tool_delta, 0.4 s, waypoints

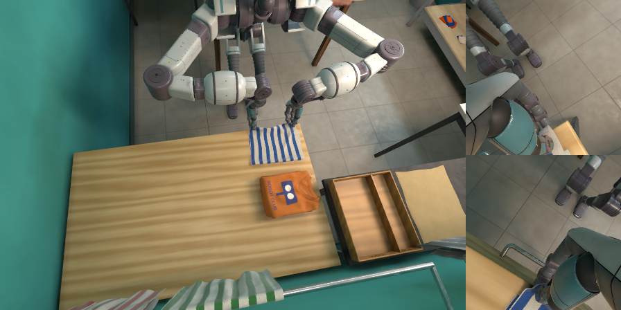R 141 1018 528, 10 72 -69, -12 69 71, 0, tips 20 49 153, 31 64 155, 6 69 152. L 360 1022 556, 9 85 -52, 14 -53 -84, 12, tips 22 -42 153, 30 -74 154, 6 -74 154. Base. Camera 1814, 3 94 33, 100 -3 0

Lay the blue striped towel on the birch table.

R499500500501500500500t502517494i499486494m500500500 L500499502500500500491t500497500i500505500m500505500 B501500500
